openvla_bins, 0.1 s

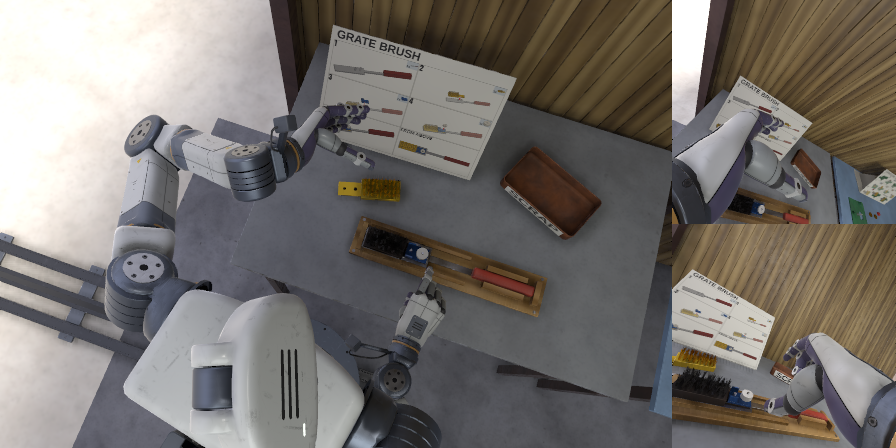R 184 130 1158, 23 -51 83, 40 -73 -56, 47, tips 15 3 125, 15 85 126, 6 43 74, -10 40 66, -21 39 59. L 50 -150 918, 93 13 34, 7 86 -51, 96, tips 15 12 123, 21 -106 124, 4 -106 125, -13 -107 122, -28 -104 102. Base. Camera 1300, 1 -25 -97

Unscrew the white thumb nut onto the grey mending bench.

130 123 131 121 116 146 90 128 131 128 128 126 128 128 128 128 128 128 128 128 128 128 128 128 128 128 128 128 255 128 128 128 128 128 128 128 128 128 128 128 128 128 128 128 128 128 128
